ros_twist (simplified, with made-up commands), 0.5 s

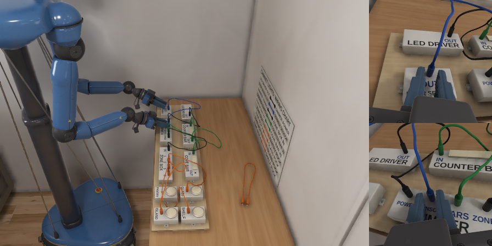R 476 -162 69, 86 -4 -51, -4 -100 0, 19. L 538 7 72, 75 -49 -45, -55 -84 0, 19. Base. Camera 2 -1397 1059, 35 72 -60, 90 -43 1

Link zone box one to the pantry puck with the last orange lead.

right_twist: {linear: {x: -0.065, y: -0.008, z: 0.084}, angular: {x: -0.38, y: 0.09, z: 0.08}}
right_gripper: {position: 0.025}
left_twist: {linear: {x: -0.052, y: 0.016, z: 0.092}, angular: {x: -0.69, y: 0.65, z: 0.22}}
left_gripper: {position: 0.025}
cmd_vel: {linear: {x: 0.000, y: 0.000}, angular: {z: 0.000}}
